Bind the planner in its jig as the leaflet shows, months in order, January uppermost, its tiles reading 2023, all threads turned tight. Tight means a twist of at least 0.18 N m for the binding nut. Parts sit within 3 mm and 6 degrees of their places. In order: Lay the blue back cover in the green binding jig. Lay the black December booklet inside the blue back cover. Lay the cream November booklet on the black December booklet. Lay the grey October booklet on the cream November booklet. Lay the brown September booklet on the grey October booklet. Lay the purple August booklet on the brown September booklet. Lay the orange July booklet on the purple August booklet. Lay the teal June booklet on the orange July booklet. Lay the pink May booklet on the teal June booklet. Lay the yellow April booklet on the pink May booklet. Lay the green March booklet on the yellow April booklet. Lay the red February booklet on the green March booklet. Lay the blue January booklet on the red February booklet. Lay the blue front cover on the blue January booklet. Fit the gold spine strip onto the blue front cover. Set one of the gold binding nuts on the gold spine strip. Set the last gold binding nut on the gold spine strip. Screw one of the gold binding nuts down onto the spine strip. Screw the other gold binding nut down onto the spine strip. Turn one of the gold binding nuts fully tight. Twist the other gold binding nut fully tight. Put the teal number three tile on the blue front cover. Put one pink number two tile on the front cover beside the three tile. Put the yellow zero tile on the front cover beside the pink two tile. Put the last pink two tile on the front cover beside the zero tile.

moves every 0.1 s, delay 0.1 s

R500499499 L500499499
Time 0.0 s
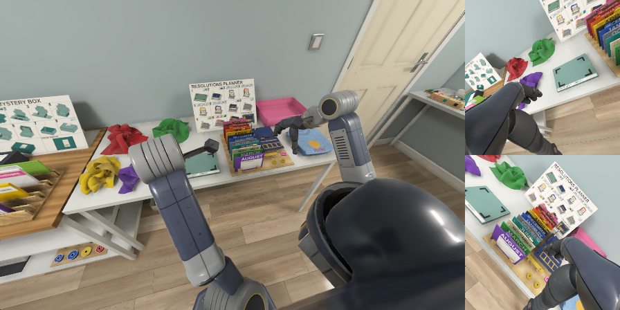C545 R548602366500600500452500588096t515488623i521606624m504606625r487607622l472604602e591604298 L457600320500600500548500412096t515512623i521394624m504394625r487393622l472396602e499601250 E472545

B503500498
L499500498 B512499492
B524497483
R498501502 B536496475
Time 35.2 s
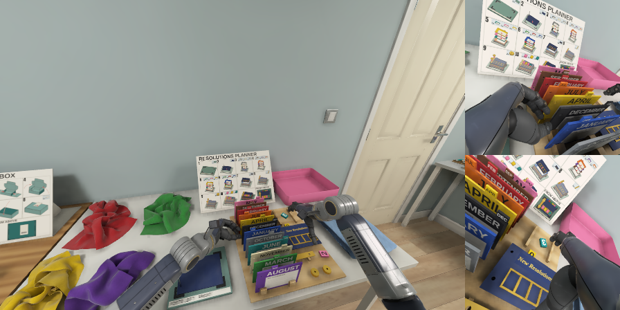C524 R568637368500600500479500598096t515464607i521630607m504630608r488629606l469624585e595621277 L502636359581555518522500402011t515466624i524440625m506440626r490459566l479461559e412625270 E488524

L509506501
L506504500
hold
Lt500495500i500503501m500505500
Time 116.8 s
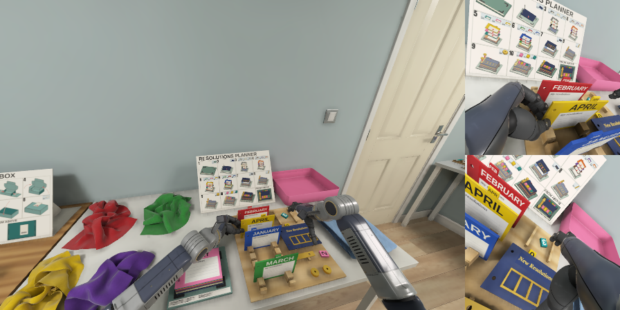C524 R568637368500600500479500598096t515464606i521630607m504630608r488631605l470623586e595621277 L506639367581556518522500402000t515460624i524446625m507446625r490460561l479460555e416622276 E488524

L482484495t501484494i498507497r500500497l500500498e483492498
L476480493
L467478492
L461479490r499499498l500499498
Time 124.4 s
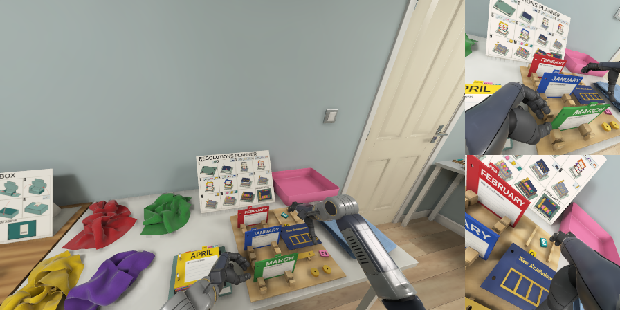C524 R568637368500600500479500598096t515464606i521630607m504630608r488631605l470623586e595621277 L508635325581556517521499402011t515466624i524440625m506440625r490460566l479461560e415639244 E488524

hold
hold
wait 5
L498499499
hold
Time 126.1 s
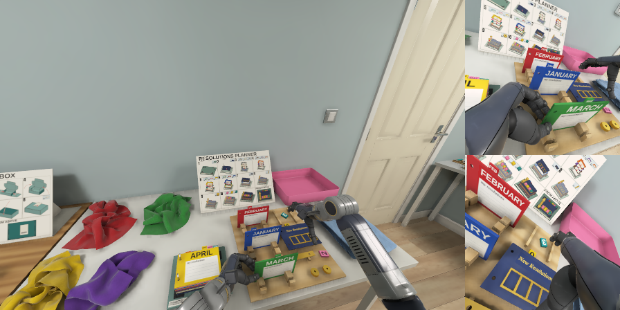C524 R568637368500600500479500598096t515464606i521630607m504630608r488631605l470623586e595621277 L515639327581556518521500402011t515466624i524440625m506440625r490460566l479461560e421640246 E488524

L500500499t500495500i500504500m500505500
hold
hold
Lt500495500i500504500m500505500
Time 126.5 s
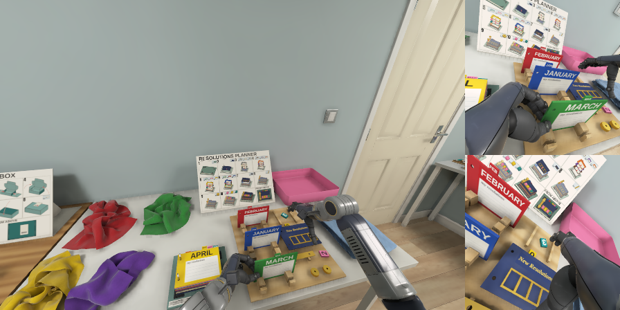C524 R568637368500600500479500598096t515464606i521630607m504630608r488631605l470623586e595621277 L515640327581556518521500402004t515462624i524443625m506444625r490460566l479461560e421640247 E488524

Li500504500m500505500
Lt500501500i499504500m499500500
Lt500495499i499501500m500502499
Lt501487496i499503499m499505497r500500498l500500498
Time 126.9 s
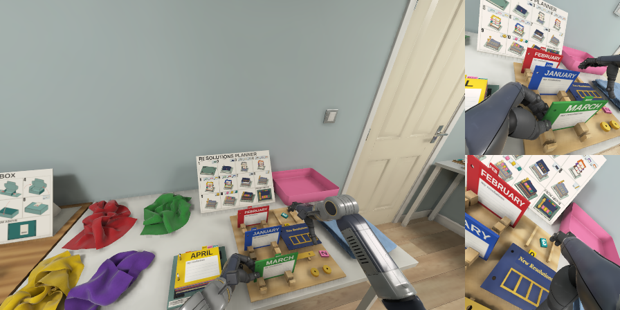C524 R568637368500600500479500598096t515464606i521630607m504630608r488631605l470623586e595621277 L515640327581556518521500402002t515463625i524446626m506446626r490460566l479461560e421640247 E488524

Lt502481493i499505497m500508496r500500497l500500497
Lt502481492i498508496m499509495
Lt502482493i498509496m499510495r500500497l501500497
Lr500500497
L497497498l501499498
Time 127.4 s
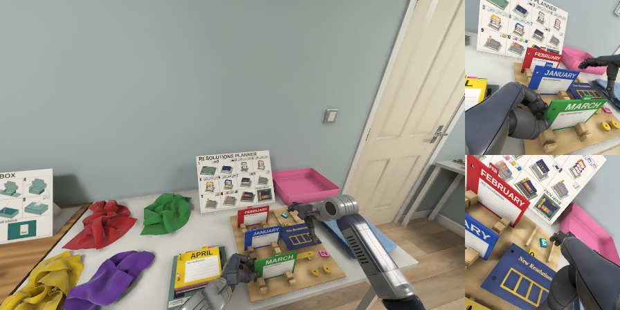C524 R568637368500600500479500598096t515464606i521630607m504630608r488631605l470623586e595621277 L515640327581556518521500402000t515459624i524445625m506446625r490460563l479461557e421640247 E488524

L492492497r500500497l500500498
L486487496
L479482495i498508497r500499497l500500498e485494499
L471479493e479492496
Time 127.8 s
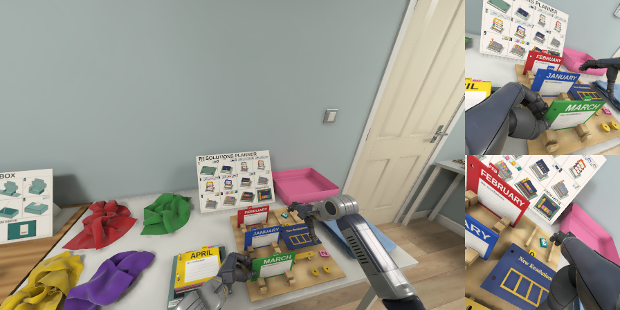C524 R568637368500600500479500598096t515464606i521630607m504630608r488631605l470623586e595621277 L512637326581556518522500402000t515460624i524446625m506446625r490460560l479461554e420640245 E488524

L464479491e474491490
L458480490t501482493m500509496r499499498l500499498e469488486
L454480489e464484484
L455482490498500500500e463480485
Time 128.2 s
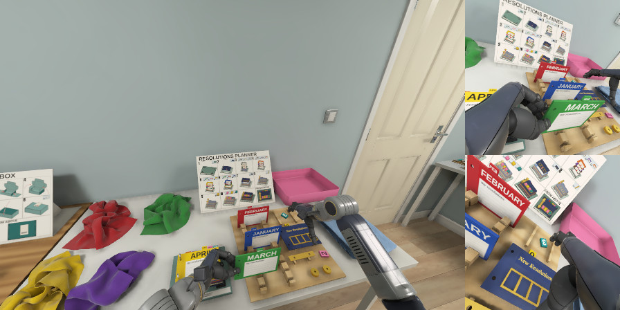C524 R568637368500600500479500598096t515464606i521630607m504630608r488631605l470623586e595621277 L497628323581556518522500402000t515460624i524445625m506446625r490459558l479460553e409636241 E488524

L458484492496500499500
L463488496491500498500r500498499l500499500
L470493501484500498500
L476497506479500497500
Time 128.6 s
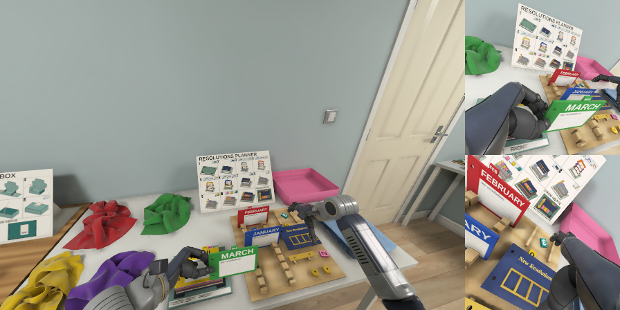C524 R568637368500600500479500598096t515464606i521630607m504630608r488631605l470623586e595621277 L479621320582556515522493403000t515460624i524446625m507446625r490458556l478459551e394627235 E488524

L480498509476499496500
L481499509475499496500e484473528
L481499509474499496500
L481500509474498496500
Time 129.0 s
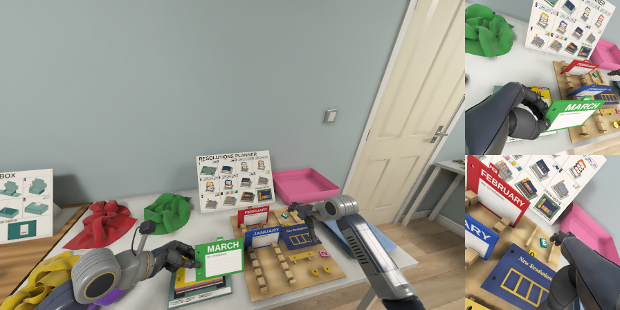C524 R568637368500600500479500598096t515464606i521630607m504630608r488631605l470623586e595621277 L468620323585553494522454414000t515460624i524445625m507446625r490457556l478458551e385613249 E488524

L481500508475498496500
L481501508475499496500
L482501509475499496500e500481523
L482501509475499496500e501481523
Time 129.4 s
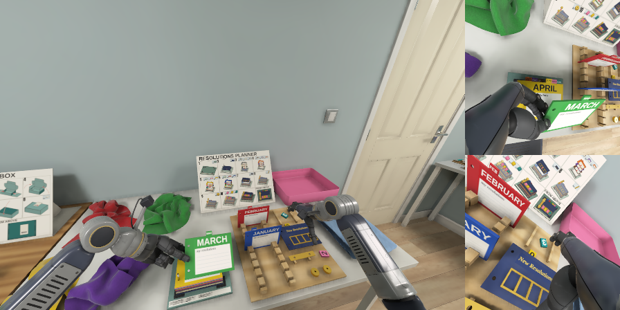C524 R568637368500600500479500598096t515464606i521630607m504630608r488631605l470623586e595621277 L461620326588543479521426435000t515460624i524445625m507446625r490457556l478458551e384608256 E488524

L481502508475499496500e504483523
L483505507476499496500
L487510505477499497500
L492517503479499497500
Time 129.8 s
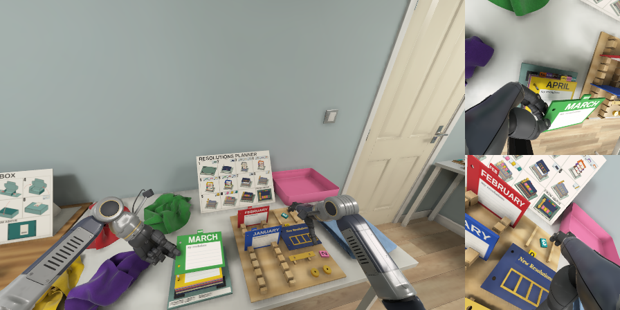C524 R568637368500600500479500598096t515464606i521630607m504630608r488631605l470623586e595621277 L453621330591527467516406469000t515460624i524445625m507446625r490457556l478458551e385601265 E488524

L496523501482499497500
L498523499486499498500
L499518499490500499500
L500510499495500500500
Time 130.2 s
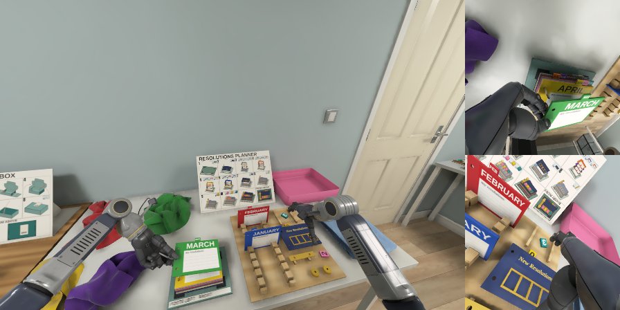C524 R568637368500600500479500598096t515464606i521630607m504630608r488631605l470623586e595621277 L451630331592513463512401496000t515460624i524445625m507446625r490457556l478458551e390602271 E488524

hold
L500500499500500500500
L500500499
hold
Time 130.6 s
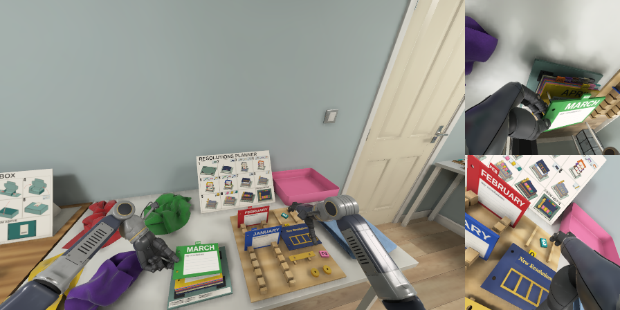C524 R568637368500600500479500598096t515464606i521630607m504630608r488631605l470623586e595621277 L451632331592510462512401501000t515460624i524445625m507446625r490457556l478458551e392602272 E488524

hold
hold
hold
L501499499
hold
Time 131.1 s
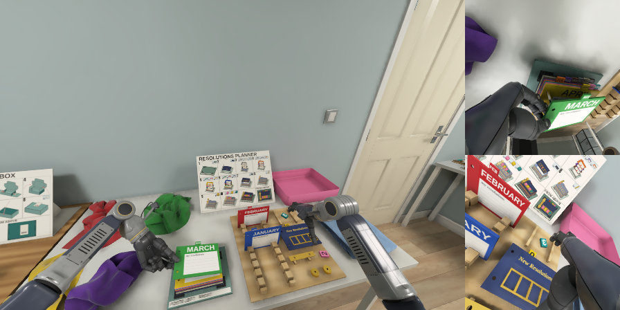C524 R568637368500600500479500598096t515464606i521630607m504630608r488631605l470623586e595621277 L451632331592510462512401501000t515460624i524445625m507446625r490457556l478458551e392603272 E488524

hold
hold
L499501499501500500500
L500502498502501500500
L500503498
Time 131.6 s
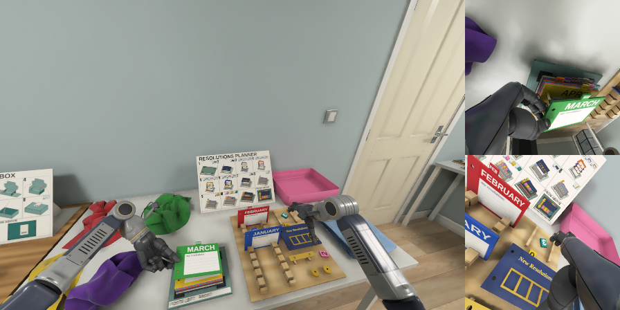C524 R568637368500600500479500598096t515464606i521630607m504630608r488631605l470623586e595621277 L451633331592511462512401500000t515460624i524445625m507446625r490457556l478458551e392603272 E488524

L500503499501500500500
L500503499
L500503499500500502500
L500503499499500505500
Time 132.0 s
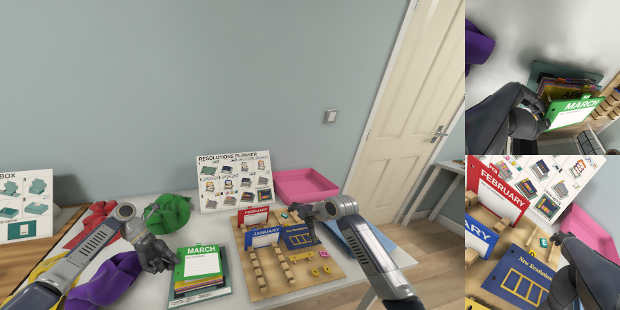C524 R568637368500600500479500598096t515464606i521630607m504630608r488631605l470623586e595621277 L451634330592512462512401499000t515460624i524445625m507446625r490457556l478458551e392603272 E488524

L500503499499500507500e499491505
L500502499499500507500
L500501499499500505500
L500500499499500503500
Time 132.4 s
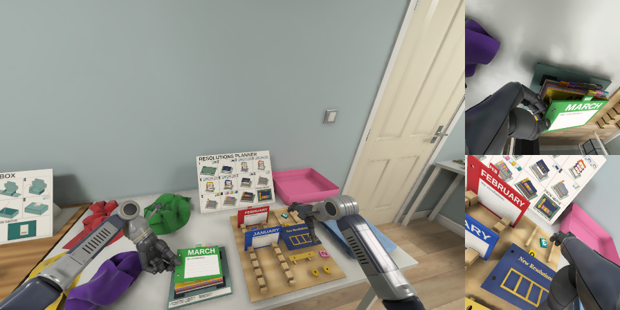C524 R568637368500600500479500598096t515464606i521630607m504630608r488631605l470623586e595621277 L451636331590520461522402501000t515460624i524446625m507446626r490457556l478458551e392601273 E488524

hold
hold
L500501499t501487495i498506498m499508496
L499502500t500495499i499502500m500503499
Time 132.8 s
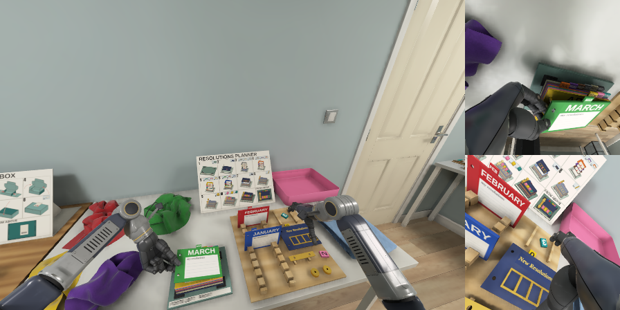C524 R568637368500600500479500598096t515464606i521630607m504630608r488631605l470623586e595621277 L451636331590521461523403501000t515460624i524446625m507446626r490457556l478458551e392600274 E488524

L496501501t500501500i500499500m500499500
L492499502t500502500i501498500m500498500
L486497505502500500500t500503499i501496499m500497499
L482494506504500500500t500499500i500501500m500501500
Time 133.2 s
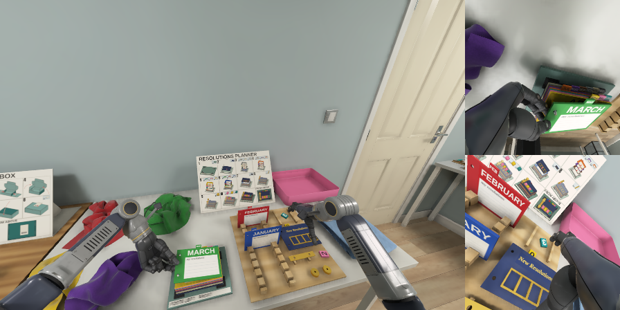C524 R568637368500600500479500598096t515464606i521630607m504630608r488631605l470623586e595621277 L449637332590521461523403501003t514462625i524444625m507444626r490457556l478458551e392600274 E488524

L484485505508501501500t500503500i500496500m500496500
L488476504514502501500t500504500m500496500r500502504l500501501
L494471504520502501500t501504500i500497500r500501504l501502505
L500471506524503501500r500502507l500501504e486494486
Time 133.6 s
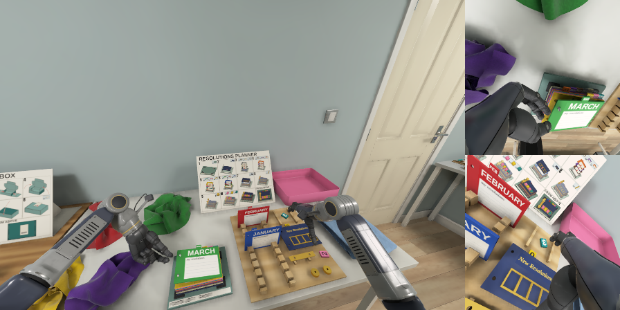C524 R568637368500600500479500598096t515464606i521630607m504630608r488631605l470623586e595621277 L442629335589528464524404484010t514465624i524441625m507441626r490458557l478459552e389597272 E488524

L507478512526504500500r500500504l500501503e492498491
L513487517525504498500l500500502e499506494
L517494521525504496500r500500502e504512497
L518498523525504496500r500500502l501500502e506515499
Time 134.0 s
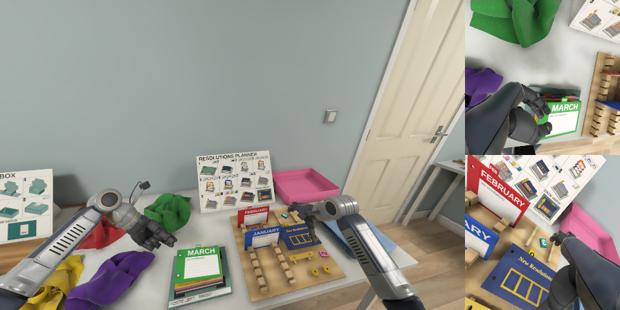C524 R568637368500600500479500598096t515464606i521630607m504630608r488631605l470623586e595621277 L446622341587540472521417448012t515467625i524440625m507439626r490459562l478460556e385597268 E488524

L519499523525504497500r500500502e508517500
L520499523525504497500r500500502l500500502e510517501
L521499524525503499500l500500502
L522499526525501501500r500501501
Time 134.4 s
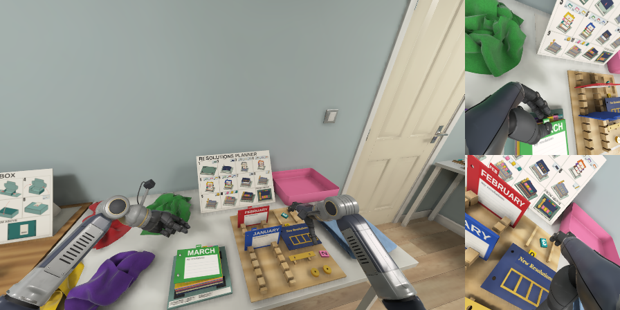C524 R568637368500600500479500598096t515464606i521630607m504630608r488631605l470623586e595621277 L455621353587545482514442420012t515467625i524440625m507439626r490459565l478460558e388603267 E488524

L523499527525499503500r500501501
L523500528525497505500
L524501527524496505500e512509506
L527502525522496505500
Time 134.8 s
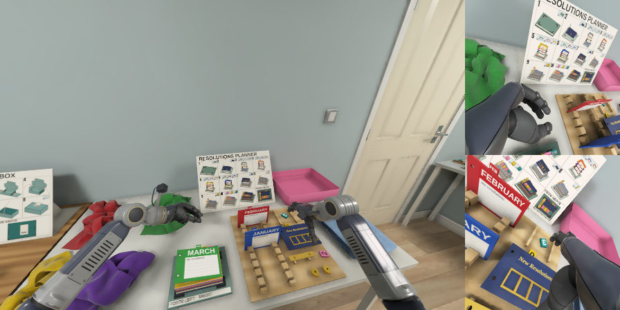C524 R568637368500600500479500598096t515464606i521630607m504630608r488631605l470623586e595621277 L465621366584554502517477404012t515467625i524440625m507439626r490460566l478460559e394609269 E488524

L530507520517497504500
L534513516511498502500
L538518512505498501500
L539522509e524504516
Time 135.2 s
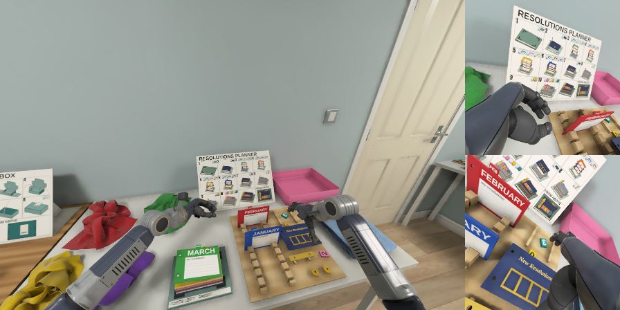C524 R568637368500600500479500598096t515464606i521630607m504630608r488631605l470623586e595621277 L478625376581556517521500402012t515467625i524440625m507439626r490460566l478460559e401613274 E488524

L538522507e524503515
L535520506e525503514
L526515504
L516509502
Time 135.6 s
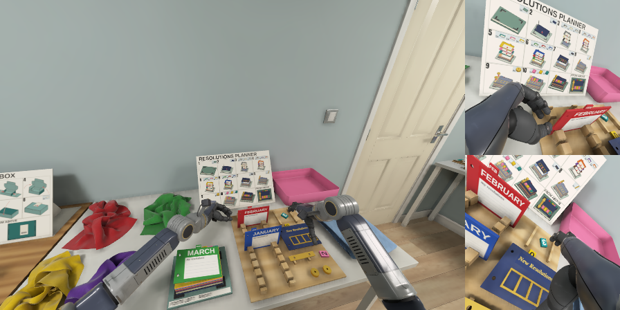C524 R568637368500600500479500598096t515464606i521630607m504630608r488631605l470623586e595621277 L494634379581556517521500402012t515467625i524440625m507439626r490460566l478460559e411614280 E488524

L507504501
hold
hold
hold
hold
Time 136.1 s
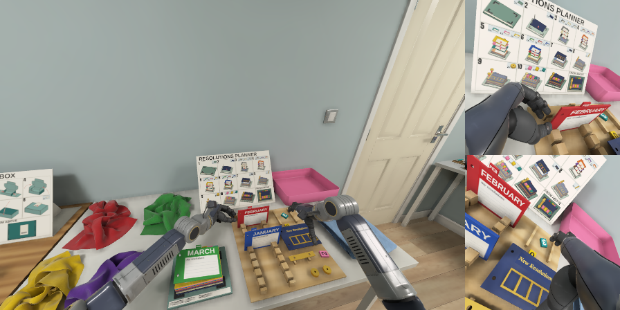C524 R568637368500600500479500598096t515464606i521630607m504630608r488631605l470623586e595621277 L497636380581556518522500402012t515467625i524440625m507439626r490460566l478460559e415615282 E488524

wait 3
L507503500
L514507502
L513507502
L508505501501500500500
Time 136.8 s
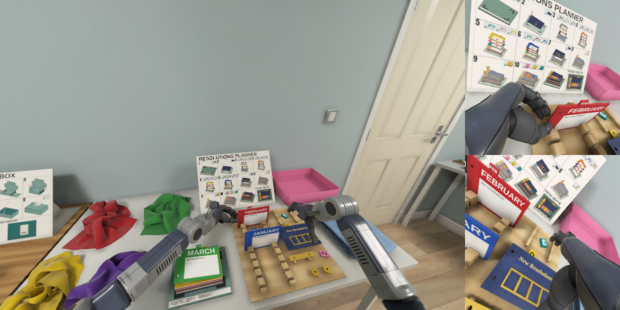C524 R568637368500600500479500598096t515464606i521630607m504630608r488631605l470623586e595621277 L501638381581556518522500402012t515467625i524440625m507439626r490460566l478460559e418615283 E488524

L504502499
L501500499t500495500i499504500m500505500
Lt500494500i499505500m500506500
Lt500494500i500505500m500506500
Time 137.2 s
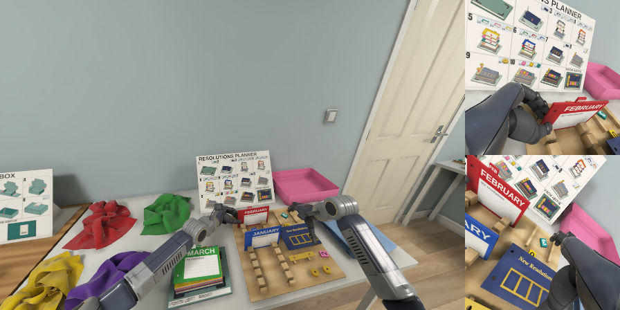C524 R568637368500600500479500598096t515464606i521630607m504630608r488631605l470623586e595621277 L503640381581556518522500402011t515466625i524441625m507440626r490460566l478460559e420616283 E488524

Lt500494500i500505500m500506500
Lt500499500i500505500
Lt500493497i499503499m499503498r500500499
L498499498t501486494i498505497m499505496r500500497l501500498
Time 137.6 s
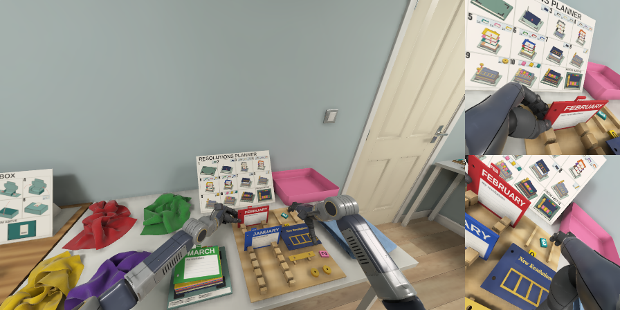C524 R568637368500600500479500598096t515464606i521630607m504630608r488631605l470623586e595621277 L503640381581556518522500402001t515462626i524446626m507446627r490460566l478460559e420616283 E488524

L495495498t502480492i498506497m499507495
L490489497i498507497r500500497l501500497
L482484495m499508496r500500497
L476480493i498509496r500500497l500500498e480494495
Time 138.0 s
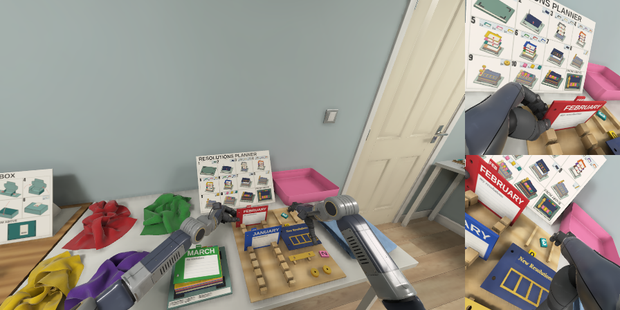C524 R568637368500600500479500598096t515464606i521630607m504630608r488631605l470623586e595621277 L500637381581556518522500402000t515460624i523446626m507446625r490460563l479460557e416616282 E488524

L467478492r500500497l500500498e474493492
L461478490e473494488
L457480489t502483494i499508497r500499497l500499498e473495484
L455481488499501500500e474495483
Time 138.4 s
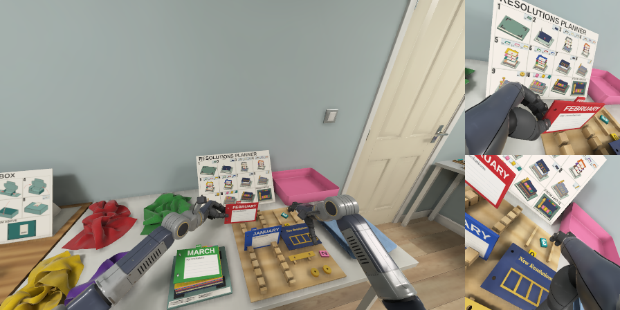C524 R568637368500600500479500598096t515464606i521630607m504630608r488631605l470623586e595621277 L487629378581556518522500402000t515460624i523446625m506446625r490460560l479460555e407614278 E488524

L457483487497501499500r500499497l500499498e476495484
L462484485494500499500e479493486
L471489481488499498500r500499498l500499498e483490490
L479494477481499497500
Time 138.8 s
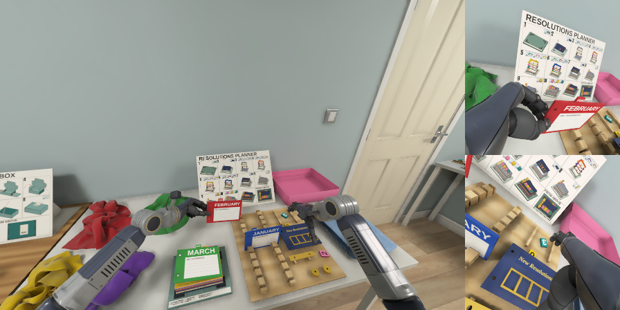C524 R568637368500600500479500598096t515464606i521630607m504630608r488631605l470623586e595621277 L469621372581556516522496403000t515460624i524446625m506446625r490459557l478459553e397611271 E488524

L486498474477500497500
L489499473475500496500r499498499
L490500472474499496500
L489500472474499496500e492486502
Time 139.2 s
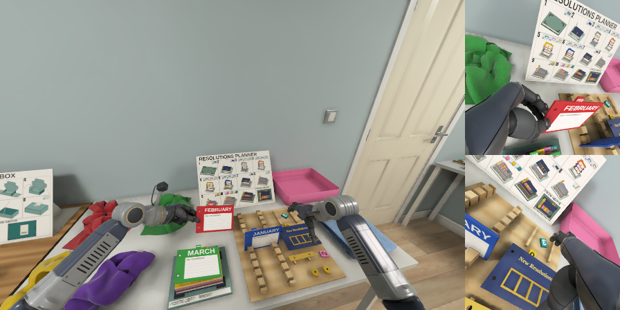C524 R568637368500600500479500598096t515464606i521630607m504630608r488631605l470623586e595621277 L462620361584554499522464409000t515460624i524446625m506446625r490458556l478458551e391606269 E488524

L489500472474499496500e493486503
L489501472474499496500e495489502
L489501473474499496500
L490501472474499496500
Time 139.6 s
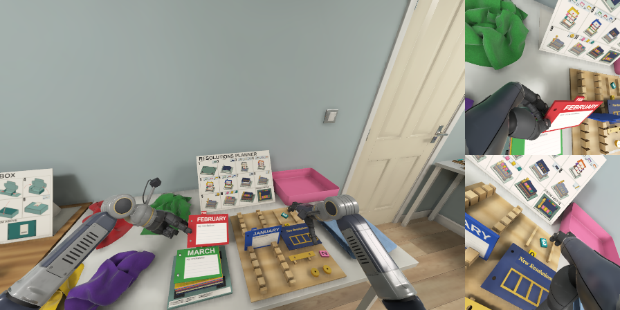C524 R568637368500600500479500598096t515464606i521630607m504630608r488631605l470623586e595621277 L457620348587545481521431431000t515460624i524445625m506446625r490457556l478458551e388601269 E488524

L490501472474499496500
L490503473474499497500
L491508477475499497500
L494515483477499496500e504500505
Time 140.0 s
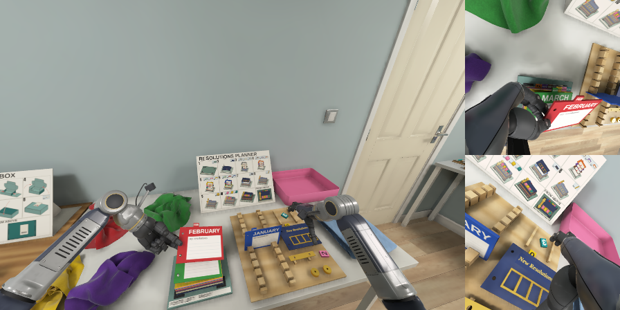C524 R568637368500600500479500598096t515464606i521630607m504630608r488631605l470623586e595621277 L452620334590528467517407467000t515460624i524445625m506446625r490457556l478458551e387600269 E488524

L497522490480500497500
L499525495483500498500
L500521498487500498500t501483493i498509496m500507497
L500514499492500499500
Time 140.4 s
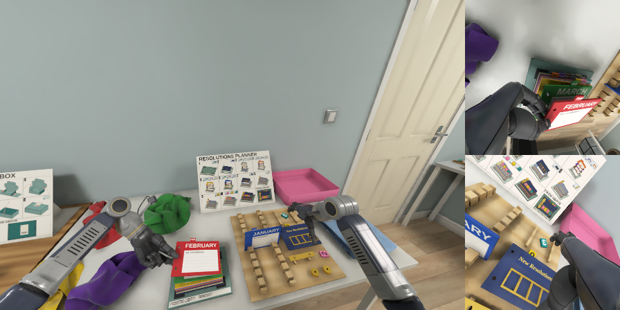C524 R568637368500600500479500598096t515464606i521630607m504630608r488631605l470623586e595621277 L451629330592514463513401493000t515460624i524445625m506446625r490457556l478458551e390601271 E488524

L500506499496500500500
hold
hold
hold
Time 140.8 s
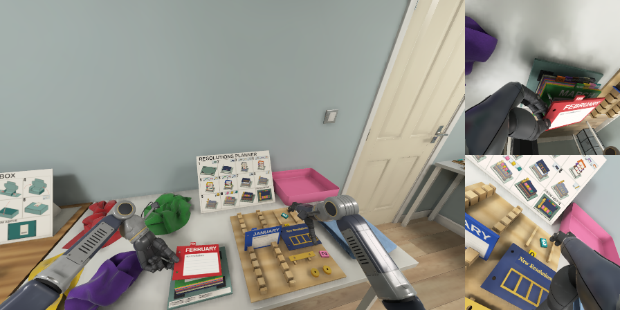C524 R568637368500600500479500598096t515464606i521630607m504630608r488631605l470623586e595621277 L451632330592510462512401501000t515460624i524446625m507446625r490457556l478458551e392602273 E488524

L500500499
hold
L501500500
hold
L500500499
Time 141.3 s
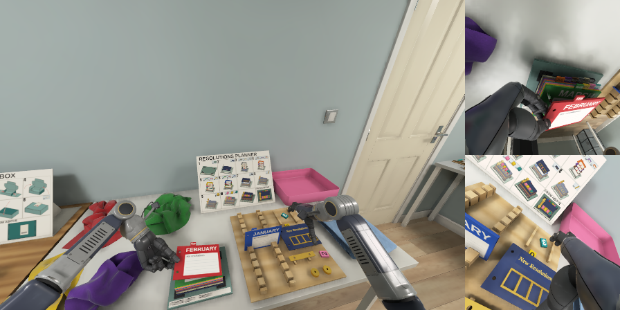C524 R568637368500600500479500598096t515464606i521630607m504630608r488631605l470623586e595621277 L451632331592511462512401501000t515460624i524446625m507446625r490457556l478458551e392602273 E488524

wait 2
L499501498500499499500
L499503498500498498500
L499503498
L500502499500499499500
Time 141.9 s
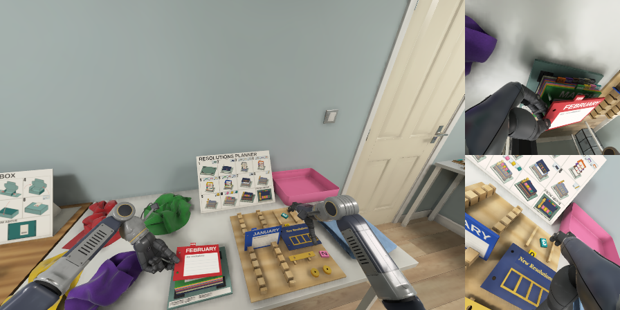C524 R568637368500600500479500598096t515464606i521630607m504630608r488631605l470623586e595621277 L451633330592509463511401501000t515460624i524446625m507446625r490457556l478458551e392603272 E488524

L500503499500499500500
L500504499500500502500
L500504499499500505500
L500503499499500507500
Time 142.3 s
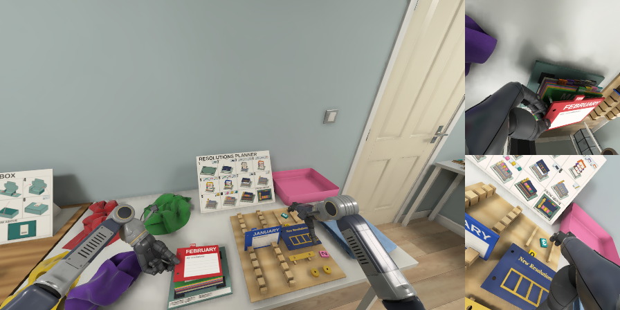C524 R568637368500600500479500598096t515464606i521630607m504630608r488631605l470623586e595621277 L451635330593510464511401502000t515460624i524446625m507446625r490457556l478458551e392604272 E488524

L500501499499500507500
L500501499499500506500
hold
hold
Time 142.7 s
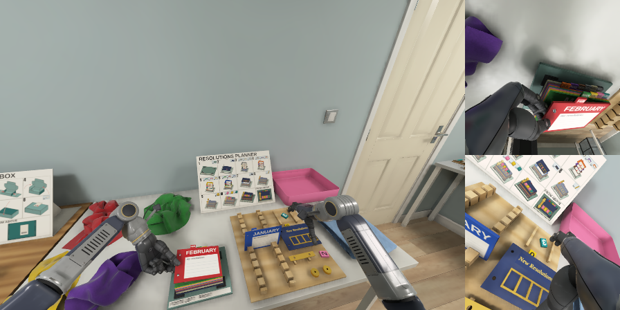C524 R568637368500600500479500598096t515464606i521630607m504630608r488631605l470623586e595621277 L451636330591518463521402503000t515460624i523446625m507446626r490457556l478458551e392602273 E488524

Lt502488496i499506498m499506497
L498500500t500496499i500502499m500502499
L494500502t500501500i500499500m500499500
L489498504t500502500i500497500m500498500
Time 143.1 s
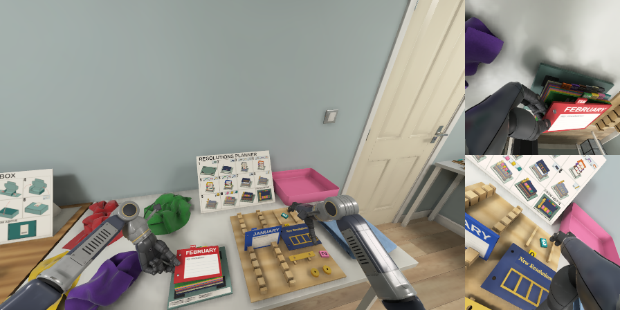C524 R568637368500600500479500598096t515464606i521630607m504630608r488631605l470623586e595621277 L450637331591519463522402504000t514461625i524446625m507445626r490457556l478458551e392602273 E488524

L483494506503500500500t500502500i500496500m500496500
L481488506507501501500t500499500i499500500m500499500
L485478504514502502500t500503500i500497500m500496500e486487491
L492471502521502502500t500503500i500498500r500502504l501502502
